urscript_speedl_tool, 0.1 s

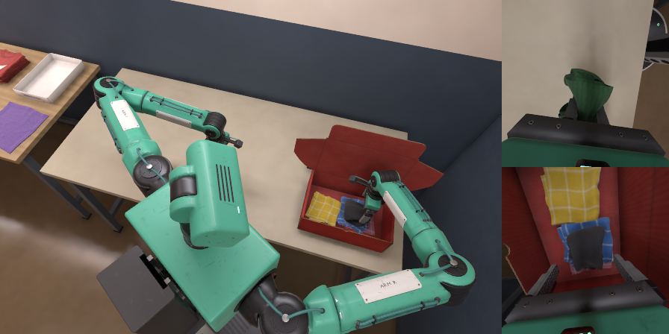R 453 1096 521, -2 100 0, 29 0 96, 108. L -121 1038 706, 0 100 -1, -52 -1 -85, 22. Base. Camera 2019, 1 84 54, 100 -1 0

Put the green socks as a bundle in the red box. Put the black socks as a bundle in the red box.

speedl(in_tool([-0.026, -0.016, -0.118, 0.00, 0.00, 0.00]), a=5) # right
rq_move(5) # right
speedl(in_tool([0.000, 0.000, 0.000, 0.00, 0.00, 0.00]), a=5) # left
rq_move(207) # left
set_base([0.000, 0.000, 0.00])
